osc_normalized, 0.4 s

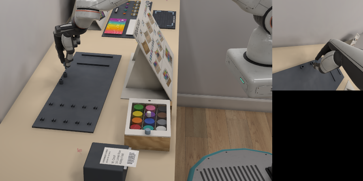R 846 -98 82, 3 -5 -100, 48 -87 6, 2, tips 21 50 176, 23 83 178, 10 64 89, -14 61 80, -31 59 72. Base. Camera 801 1548 859, -13 -86 -49, -99 13 2

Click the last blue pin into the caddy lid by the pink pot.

[-0.194, 0.494, 0.080, -0.080, -0.047, -0.031, 1.00, 0.000, 0.000, 0.000, 0.000, 0.000, 0.000, 0.000, 0.000, 0.000, 0.000, 0.000, 0.000, 0.000, 0.000, 0.000, 0.000, 0.000, 0.000]
